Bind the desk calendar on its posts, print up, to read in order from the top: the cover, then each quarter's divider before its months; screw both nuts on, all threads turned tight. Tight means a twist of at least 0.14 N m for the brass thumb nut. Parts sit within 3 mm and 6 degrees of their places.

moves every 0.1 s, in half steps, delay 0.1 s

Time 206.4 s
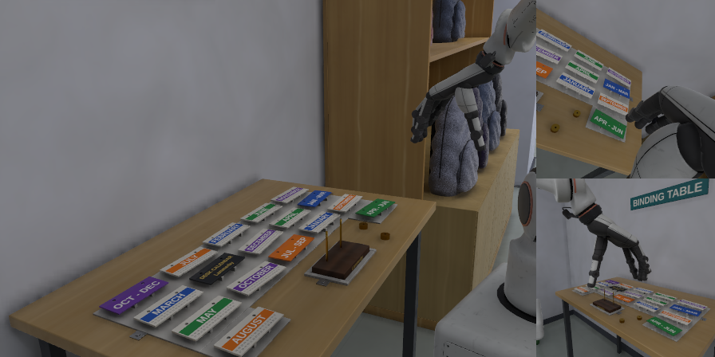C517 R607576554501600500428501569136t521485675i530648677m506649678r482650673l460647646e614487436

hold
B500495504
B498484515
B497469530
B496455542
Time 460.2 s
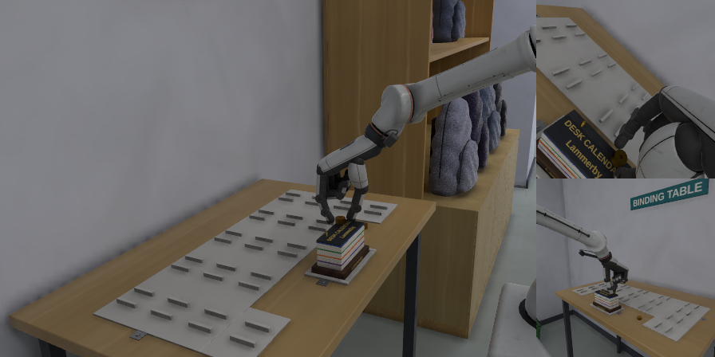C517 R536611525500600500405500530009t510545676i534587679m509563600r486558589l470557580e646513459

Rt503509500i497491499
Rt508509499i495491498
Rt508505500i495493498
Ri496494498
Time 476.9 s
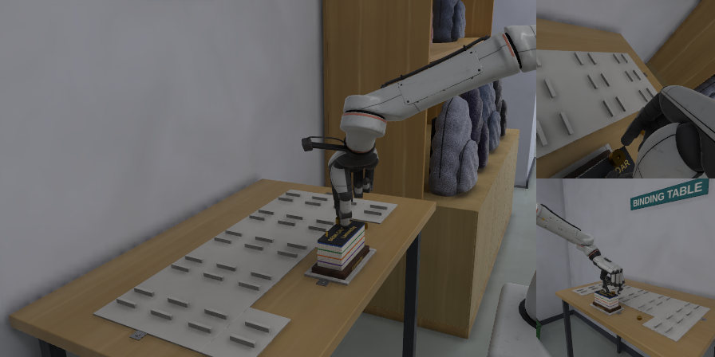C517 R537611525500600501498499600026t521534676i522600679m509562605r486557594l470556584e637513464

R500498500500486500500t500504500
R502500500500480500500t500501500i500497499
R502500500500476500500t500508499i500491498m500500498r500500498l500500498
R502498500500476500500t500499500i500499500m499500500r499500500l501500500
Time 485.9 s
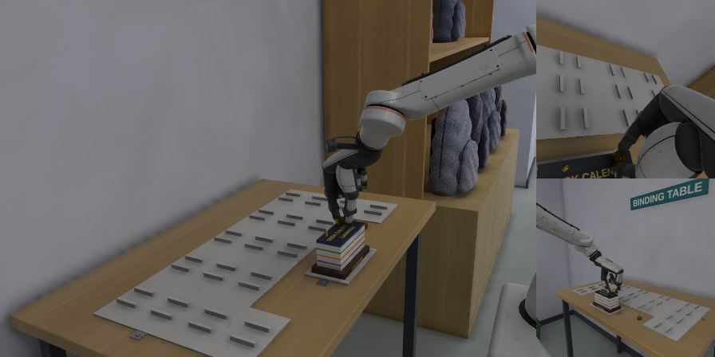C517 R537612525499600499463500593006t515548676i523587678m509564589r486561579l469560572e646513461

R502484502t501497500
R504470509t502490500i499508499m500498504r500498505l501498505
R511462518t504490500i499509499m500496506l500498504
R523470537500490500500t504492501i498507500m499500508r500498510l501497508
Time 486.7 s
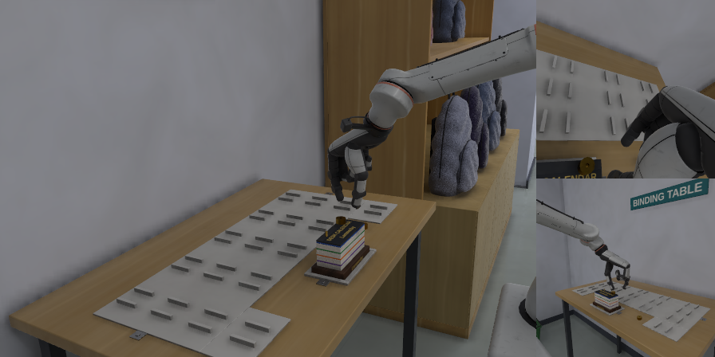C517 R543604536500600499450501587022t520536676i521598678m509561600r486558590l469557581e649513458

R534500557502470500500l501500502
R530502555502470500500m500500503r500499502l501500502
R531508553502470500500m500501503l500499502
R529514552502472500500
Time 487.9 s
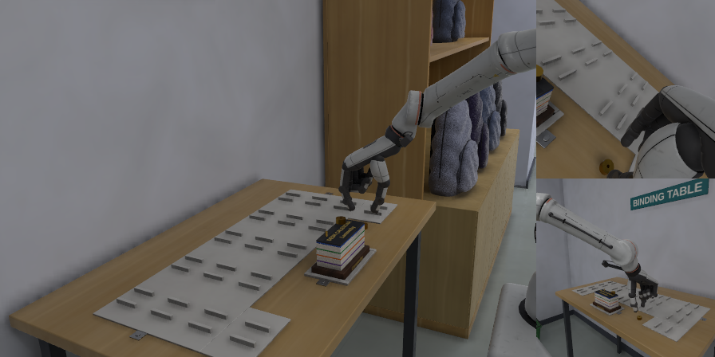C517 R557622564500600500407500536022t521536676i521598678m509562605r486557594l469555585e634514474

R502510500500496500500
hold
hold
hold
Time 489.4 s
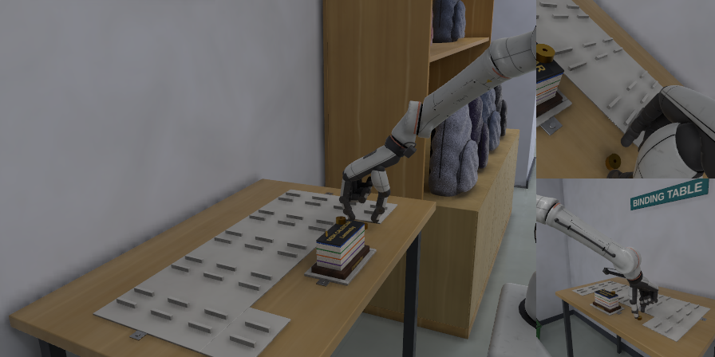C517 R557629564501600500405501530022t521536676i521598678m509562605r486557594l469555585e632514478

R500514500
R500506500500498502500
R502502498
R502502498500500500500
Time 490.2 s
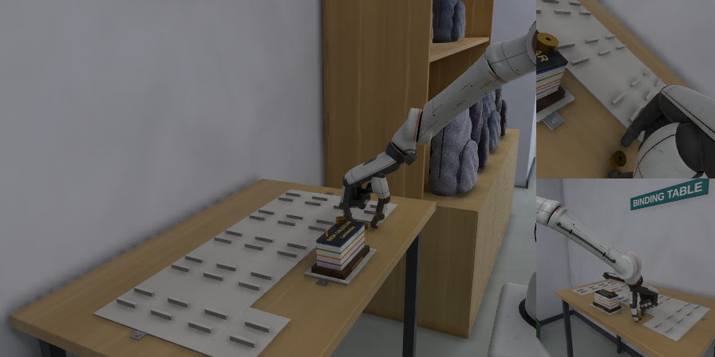C517 R557632564500600500405500530022t521536676i522597678m509562605r486557594l469555585e631515480

Rt500505500i500494500
Rt500506500i500495500
Ri500494500
Rt500505500i500493500
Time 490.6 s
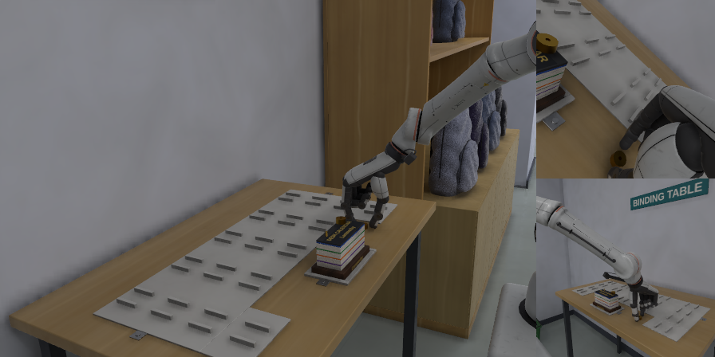C517 R557632564500600500405500530014t521541677i522592679m509562605r486557594l469555585e631515480

Rt500506500i500494500
Rt500507500i501494500
Rt500502499i501497499
Rt500505498i501494498m500500499r500500499l501500499
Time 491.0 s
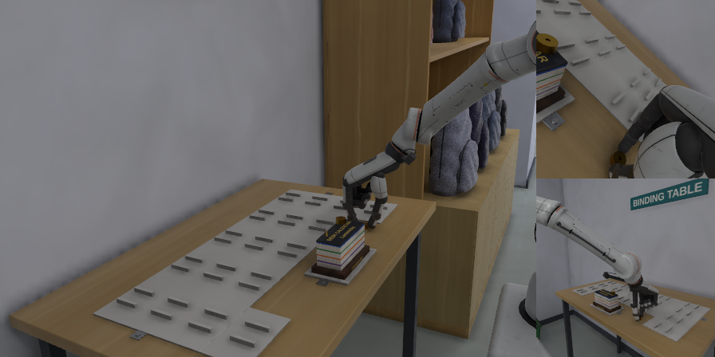C517 R557632564500600500405500530008t521545678i522586679m509562605r486557594l469555585e631515480

Rt500509497i501491497m500500495r500500496l501501496
hold
Rt501509498m500500495r500500496l501501496
R502498498m500500496r500500496l501501496
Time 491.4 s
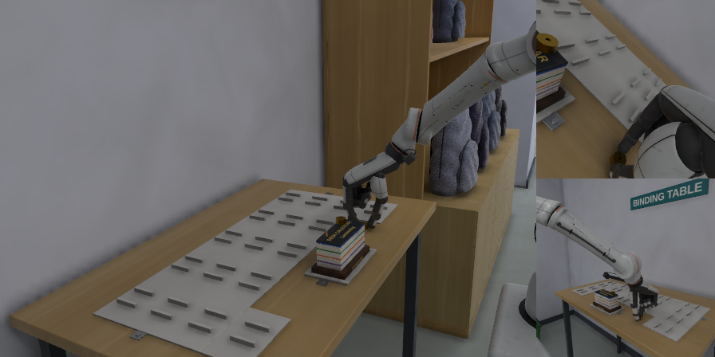C517 R557632564500600500405500530007t521545677i522584678m509562601r486557590l470556581e631515480

R502488498m500500496r500500496
R500470498m500500496r500501496l500501497
R496444491m500500496r500501496l500501497
R488424479m500500496r500501496l500501497
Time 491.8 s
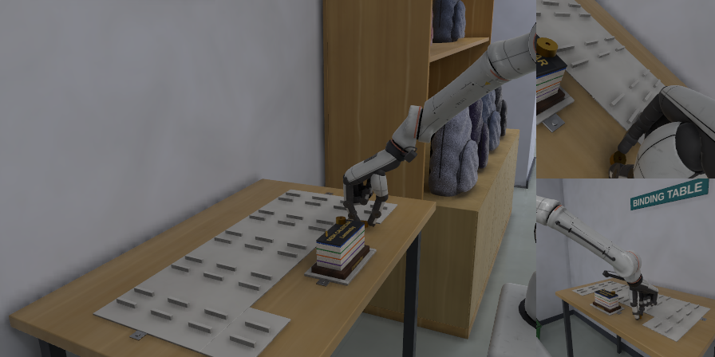C517 R557630564500600500405500530007t522545677i522584678m509562597r486557586l470557577e632514479

R475420459m500500496r499501496l500501497
R465428438m500500496l500501497
R459438425
R456444422m500501497r500502499l500501499
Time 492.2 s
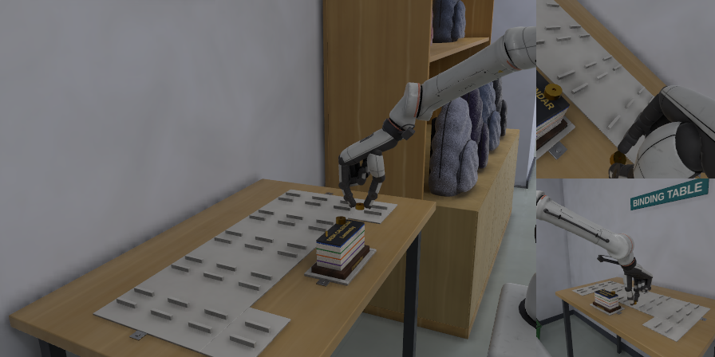C517 R552614555500600501405500530007t522545677i522584678m509563592r486558581l469559573e637513468

R453452418
R451466415
R448482411r499502499
R446494408
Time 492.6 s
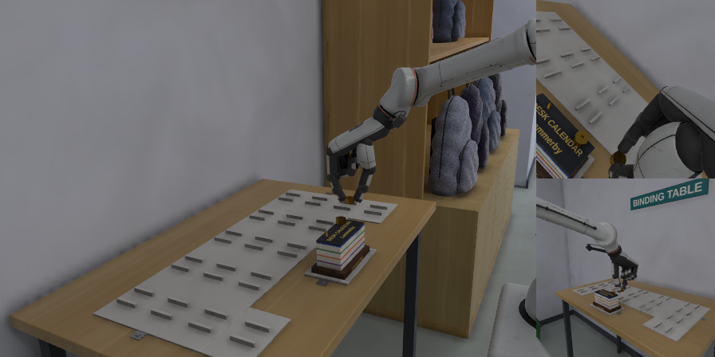C517 R542603538500600501405500530007t522545677i522584678m510564589r486560580l469560572e644513459

R448502409
R450504413498500502500
R456508424
R465512438
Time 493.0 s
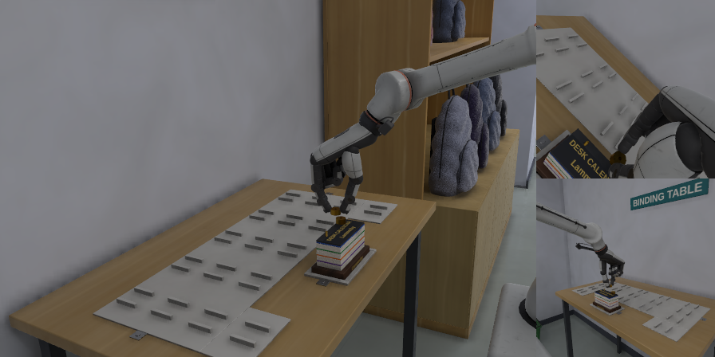C517 R531603517501600501405500530007t522545677i522584678m510564589r485561580l469560572e649513458

R479516461
R489518482
R497512495
hold
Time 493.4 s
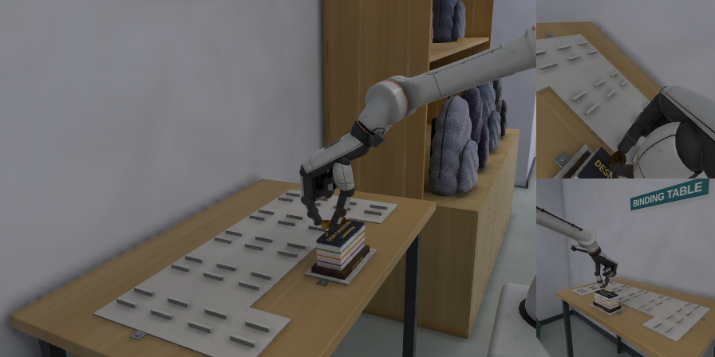C517 R526607508500600501405500530007t522545677i522584678m510564589r485561580l469560572e649513459

hold
hold
hold
R502498502
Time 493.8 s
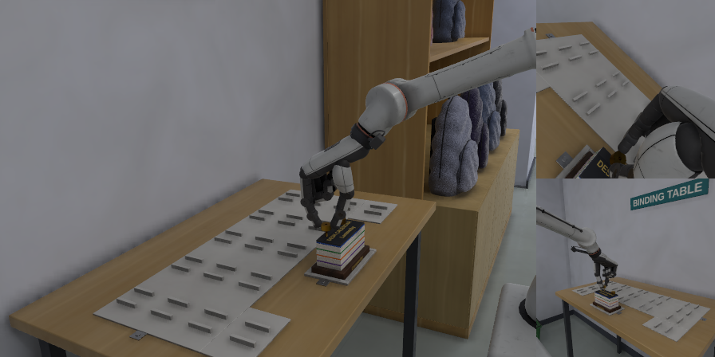C517 R526607507500600500405500530007t522545677i522584678m510564589r485561580l469560572e648513459

hold
R502498502
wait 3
R502500500
R502502502
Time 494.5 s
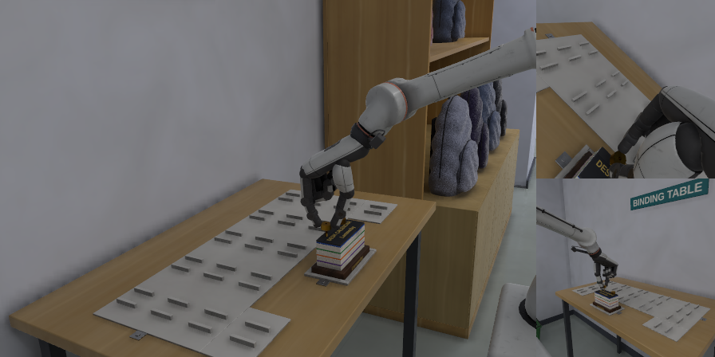C517 R526607508500600500405500530007t522545677i522584678m510564589r485561580l469560572e648513459

R502504502
R502506502
R502508500
R502510500
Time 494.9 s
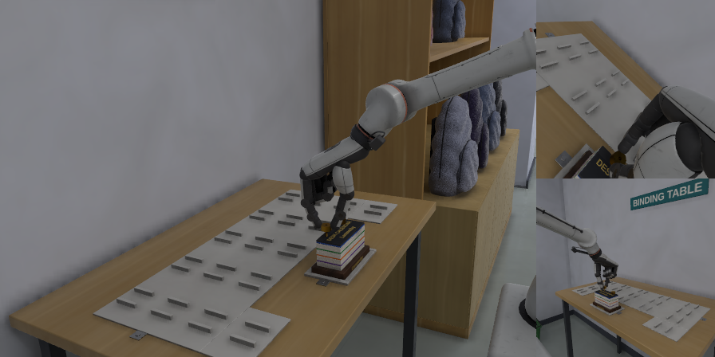C517 R526608508500600500405500530007t522545677i522584678m510564589r485561580l469560572e648513460

R500508500
R500506500
R502506500
R502504500
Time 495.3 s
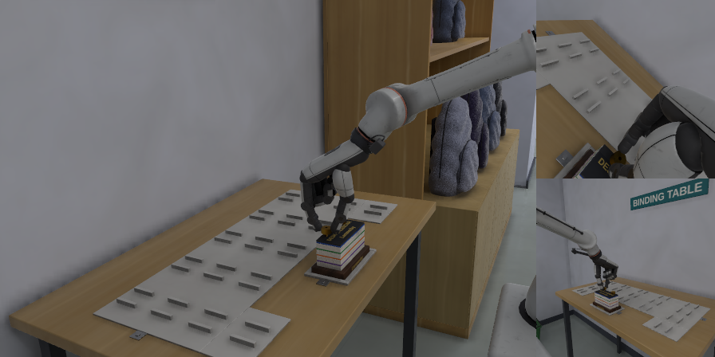C517 R526610508500600500405500530007t522545677i522584678m510564589r485561580l469560572e647513460

hold
R502502500
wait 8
Rt500504499i500496499
R502504500t500499500i500499500
Ri500501500
R502506500t500498500i500502500
R502506498t500498500i500502500
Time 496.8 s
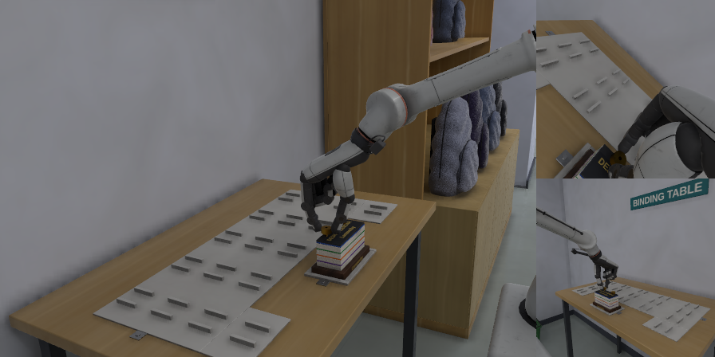C517 R526610508500600500405500530009t522544677i522585679m510564589r485561580l469560572e648513460

R504506499t500497500i499503500
Rt500493500i499509500m500499506r500497504l501497503
Rt500493499i499511499r501496505l500498504
Rt500495500m499499511r500499507l501497508
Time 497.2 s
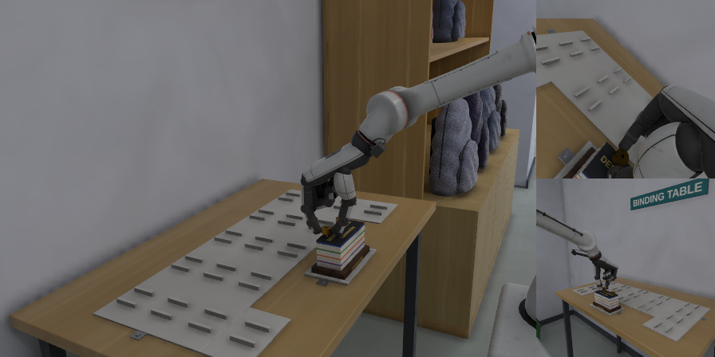C517 R526611508500600500405500530015t521540677i522589679m510563590r485560580l469559573e648513460

Rt500498500i500504500r500499505l501499505
Rt500505500i500497500m499500510r500500509l501498508
Rt500507500m500500506r500499507
Ri500495500
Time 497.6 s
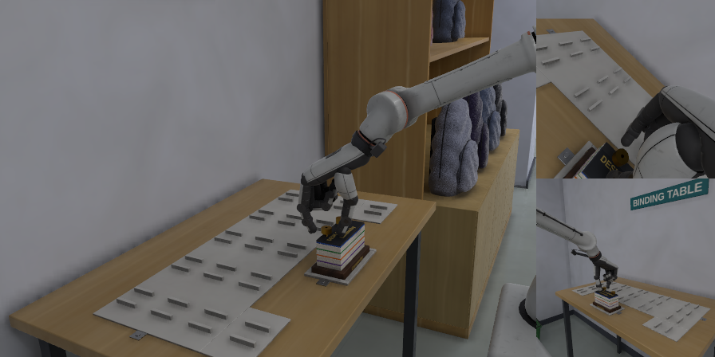C517 R526611508500600500405500530022t521536677i521598678m509562601r486557589l469556581e648513460

Rt500505500i500495500
Rt500504500i500495500
Rt500504500i500495500
Rt500504500i500495500
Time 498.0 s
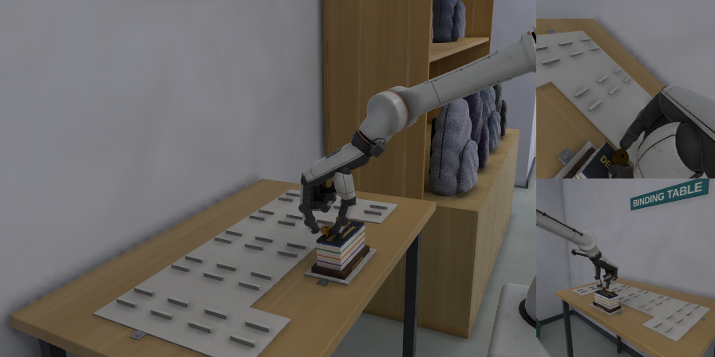C517 R526611508500600500405500530012t522544677i522592678m509562605r486557594l470555585e648513460

Rt500504500i500495500
Rt500499500i501494500
Rt500501500i500499500
Rt500505498i500496498m500500499r500500499l501500499
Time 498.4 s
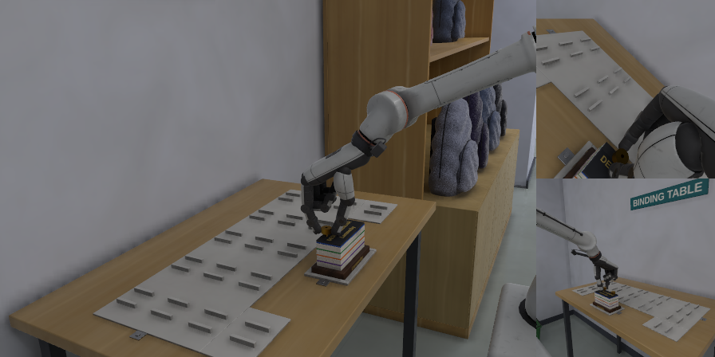C517 R526611508500600500405500530008t522545677i522587679m509562605r486557594l470555585e648513460

Rt501510497i501493497m500499495r500500496l501501496
hold
Rm500500495r500500496l501501496
Rm500500495r500500496l501501496
Rr500500496
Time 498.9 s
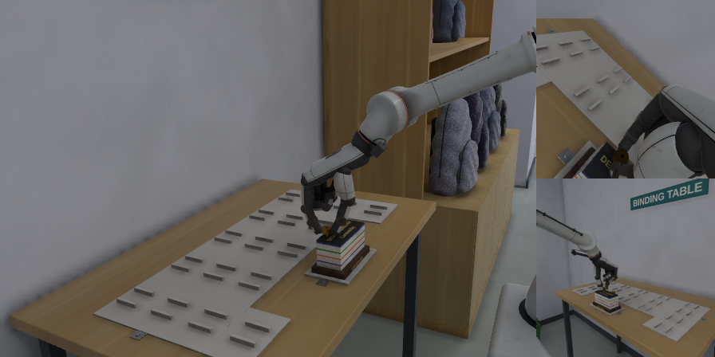C517 R526611508500600500405500530005t522547676i522586678m509561600r486557590l470556581e648513460

Rm500500496r500501496l500501497
R500498500m500500496r500501496l500501497
hold
Rt501507498m500500496r500501496l500501497
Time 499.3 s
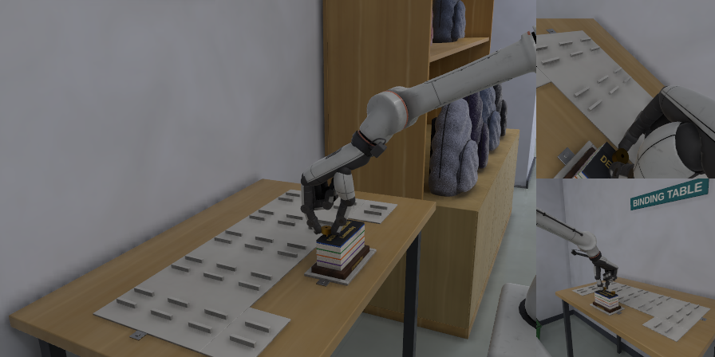C517 R526611508500600500405500530006t522547676i522586678m509562595r486558585l470557577e648513460

Rm500501496l500501497
hold
Rm500502498r499502498l500501498
hold
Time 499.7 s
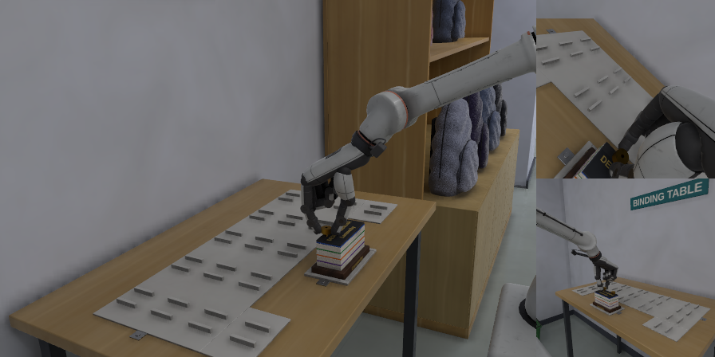C517 R526611508500600500405500530006t522547676i522586678m509563590r486559581l469559573e648513460

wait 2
Rt501503499i501497499m500500502r500499502l500499501
Rt500496500i500504500m500499503r500499503l500499502
Rt498496500i502505500m500499504r500499504l501499503
Rt492498500i507503500m500500504r500500503l501500503
Rt486503500i513498500m500500503r500500503l501500503
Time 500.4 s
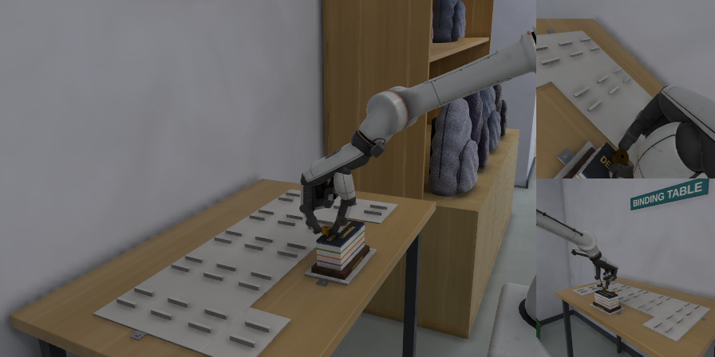C517 R526611508500600500405500530011t521544676i523589678m509563592r486559582l469558574e648513460

Rt484507500i514493500m500500503
Rt489509500i510491500r500499502
Rt498509499i503491499m500500502r500499502l501499501
Rt505509499i497491498l501499501
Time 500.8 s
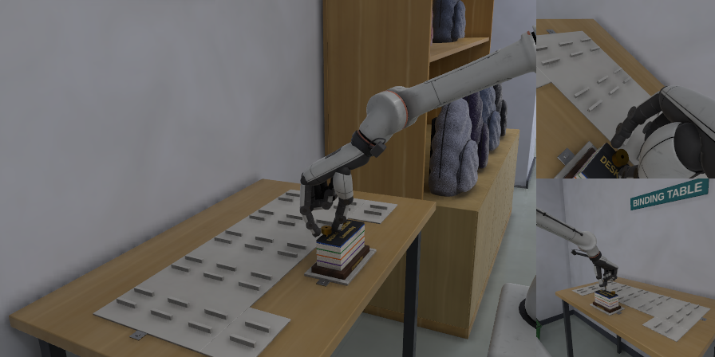C517 R526611508500600500405500530003t504549676i539584678m509563596r486559586l469558577e648513460

Rt508509499i495491498m500500502
Rt508505500i496495499r500500501l500500501
Rt508504500i496496499
Rt508503499i495497498r500500501
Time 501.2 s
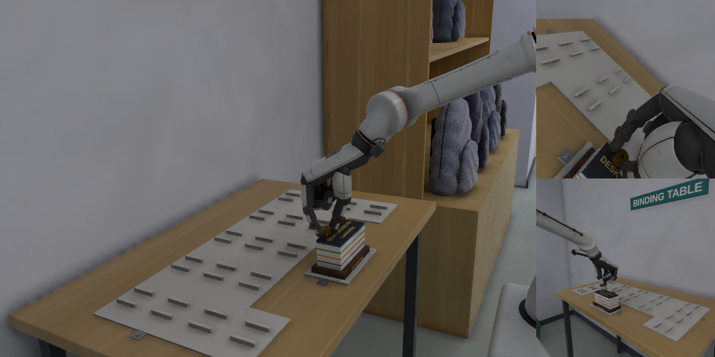C517 R526611508500600500405500530000t507554676i537578678m509563598r486558587l469557578e648513460

Rt510503499i494497498
Rt511504498i493496497
Rt512505498i493496497m500500501l501500501
Rt512506498i493494498r500500501
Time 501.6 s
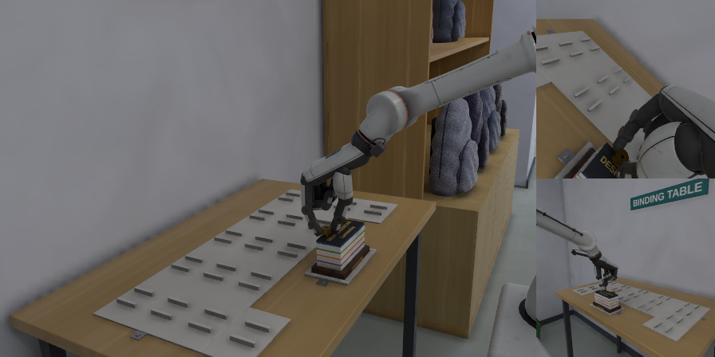C517 R526611508500600500405500530002t511550676i531583678m509563599r486558588l469557579e648513460

Rt512508498i495493498
hold
Rt505500500i498501500
Rt504497500i499504500
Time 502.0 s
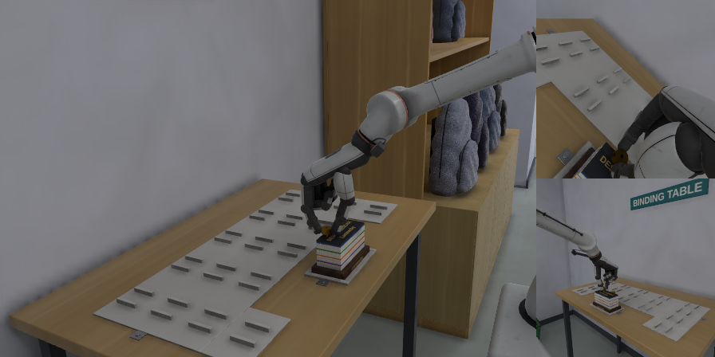C517 R526611508500600500405500530007t520546677i523586678m509563599r486558589l470557580e648513460

Rt502496499i499504499
Rt497498499i504503499
Rt488501500i511499500
Rt483506500i516495500
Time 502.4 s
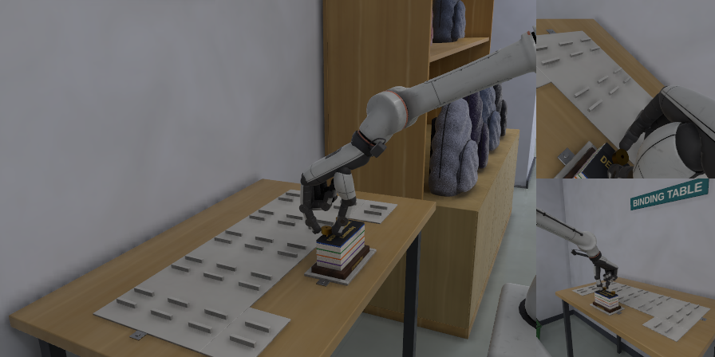C517 R526611508500600500405500530012t522543676i523590677m510563600r486558589l470557580e648513460

Rt484509500i514492500
Rt493509499i507492499
Rt502509499i499491499
Rt507509499i494490498
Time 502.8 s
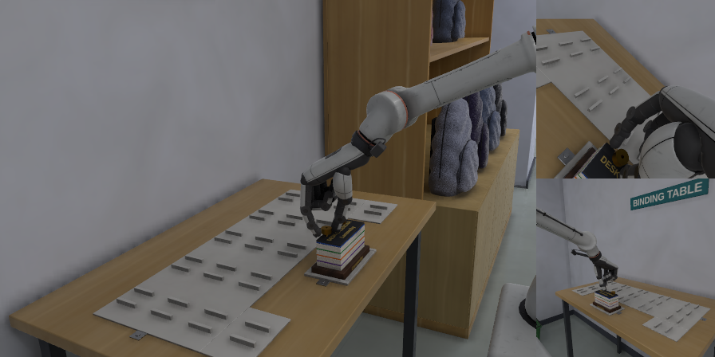C517 R526611508500600500405500530001t504550676i540583677m509563600r486558589l470557580e648513460

Rt509506500i495493499
Ri496495499
Rt509505499i496496498
Rt509505499i495496498
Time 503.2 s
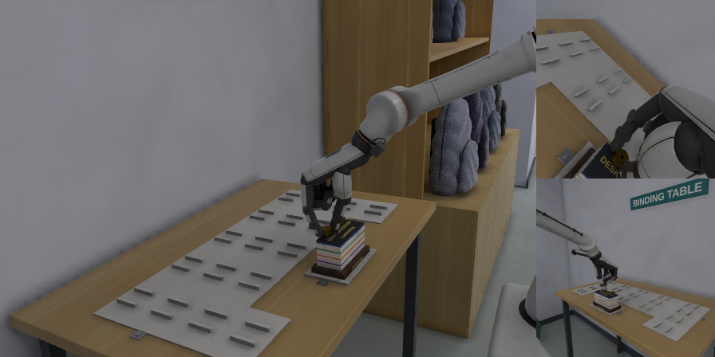C517 R526611508500600500405500530000t507552677i536580678m509563600r486558589l470557580e648513460

Rt510504498i493496497
Rt511505498i493495497
Rt512506497i493495497
Rt511507498i494493498
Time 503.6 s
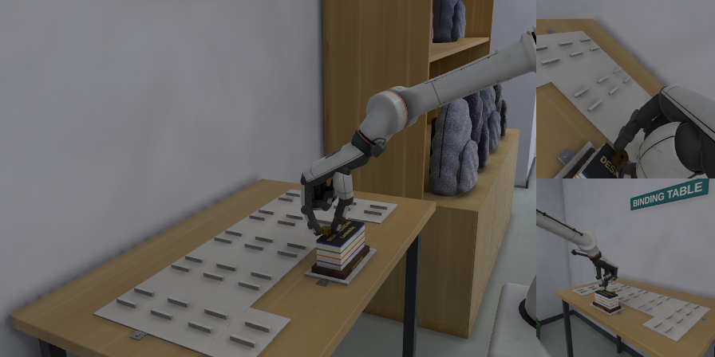C517 R526611508500600500405500530003t513549677i530584678m509563600r486558589l470557580e647513460

Rt510508498
Rt505500500i497501500
Rt504497500i499503500
Rt503496500i499505500
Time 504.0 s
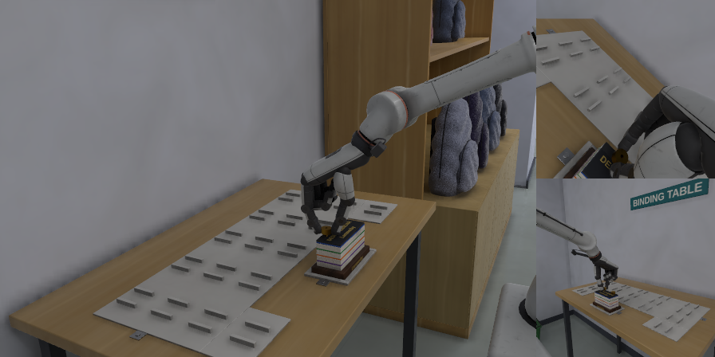C517 R526611508500600500405500530007t521546677i522586678m509563600r486558589l470557580e648513460

Rt498497500i501504500
Rt490499500i508501500
Rt483504500i514496500
Rt483508500i516492500
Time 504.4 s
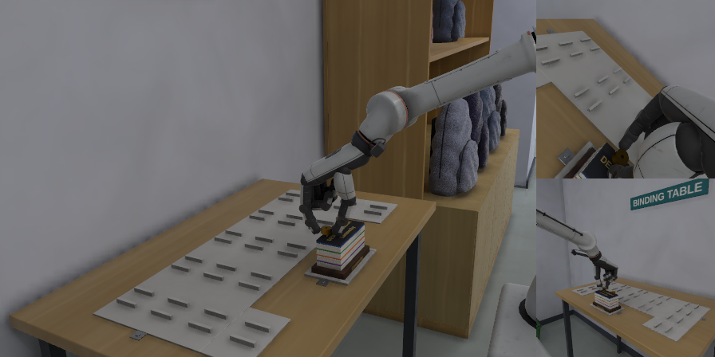C517 R526611508500600500405500530013t520543677i524590678m509563600r486558589l470557580e648513460

Rt490509499i510492499
Rt499509499i502492499
Rt506510499i496491498
Rt508509499i495491498
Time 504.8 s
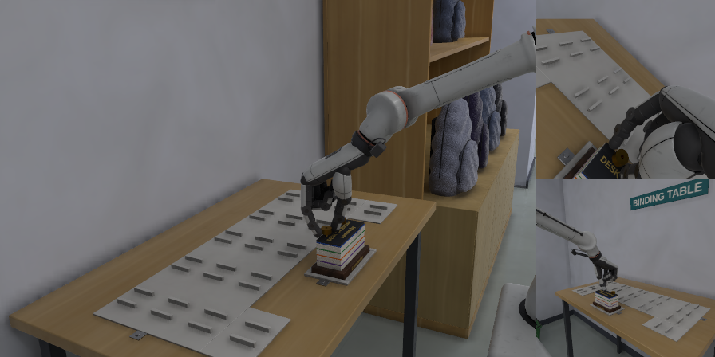C517 R526611508500600500405500530000t504552676i540581677m509563600r486558589l470557580e648513460

Rt508505500i496495499
Ri496496498
Rt509503499i495496498
Rt510503498i494497497
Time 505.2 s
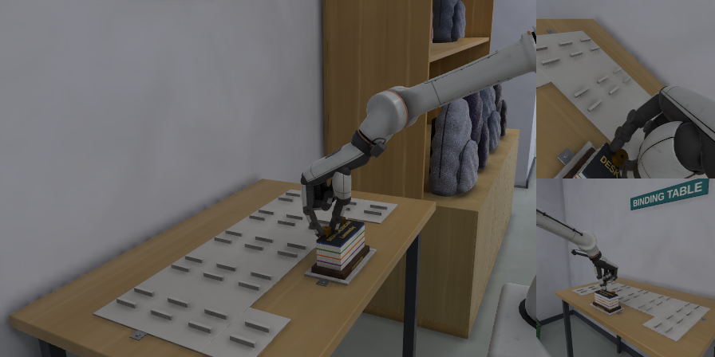C517 R526611508500600500405500530000t507554677i536579678m509563600r486558589l470557580e648513460

Rt512503498i493496498
Rt513505498i493495498
Rt513507498i493494498
Rt512508498
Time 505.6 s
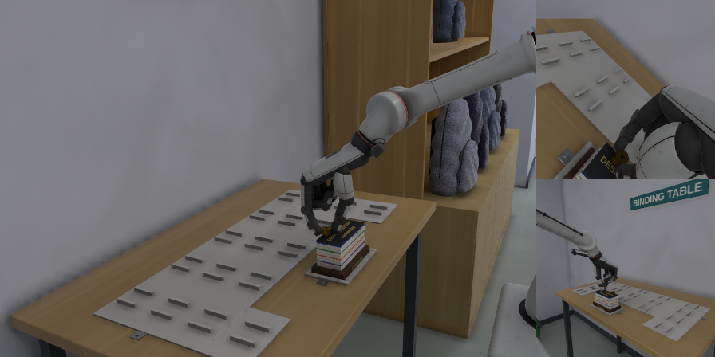C517 R526611508500600500405500530005t513548676i529584678m509563600r486558589l470557580e647513460

Ri497492497
Rt504499500i498502500
Rt502496500i498505500
Ri500505500
